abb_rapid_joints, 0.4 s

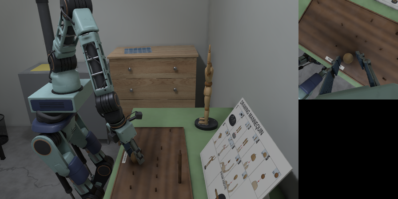R joints 49 44 -1 112 40 32 -131, 387 -274 44, 24 24 -94, 71 -70 0, 58. Torso joints 384. Base. Camera 531 -1087 630, -8 92 -38, 100 7 -4
MoveAbsJ [49.0,44.1,-0.7,112.0,40.4,32.3,-130.8], vmax, fine, tool0;
g_MoveTo 58.2;
Set_torso [384.3];
Set_base [0.0,0.0,0.0];

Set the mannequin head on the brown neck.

MoveAbsJ [49.0,44.1,-0.7,111.9,40.2,32.4,-131.0], vmax, fine, tool0;
g_MoveTo 17.2;
